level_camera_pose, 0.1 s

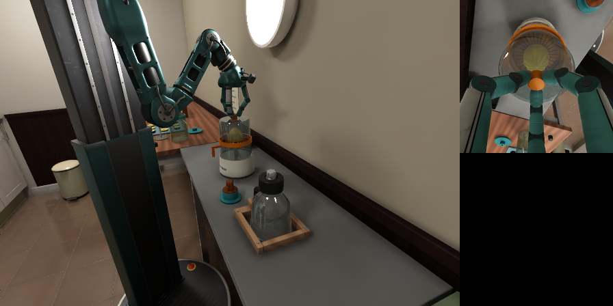R 4 176 792, 0 100 0, -98 0 -22, 19, tips 0 -17 152, 15 9 152, -15 9 152. Base. Camera 413, -2 38 92, 100 6 0
R501544448500600500402500478019t500500500i500500500m500500500 B500500500

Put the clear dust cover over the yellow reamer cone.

R501544448500600500402500478003t500509496i489492494m510494495
